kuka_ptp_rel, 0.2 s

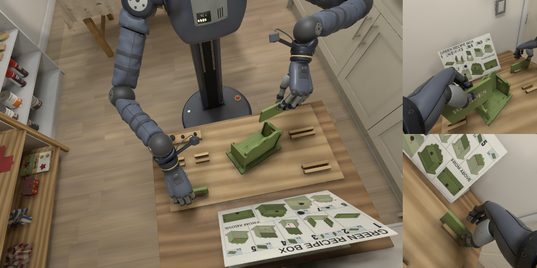R joints 40 34 -34 88 34 -69 17, 644 -243 910, 4 -4 -100, 98 18 3, 33, tips 15 23 124, 21 71 125, 4 70 126, -13 71 121, -27 72 109. L joints 52 56 -51 133 46 -69 71, 489 129 1062, 12 -39 -91, -99 6 -16, 1, tips 17 -39 124, 21 -56 126, 4 -53 124, -13 -48 121, -28 -50 109. Torso joints 738. Camera 816 -138 1685, -43 -1 -90, 24 96 -12

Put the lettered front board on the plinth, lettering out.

R: PTP_REL {A1 0.03, A2 0.03, A3 0.00, A4 0.23, A5 -0.04, A6 -0.20, A7 0.12}
L: PTP_REL {A1 3.09, A2 -12.35, A3 -4.29, A4 -3.28, A5 -7.60, A6 -10.26, A7 6.69}
L: GRIP(0.0)
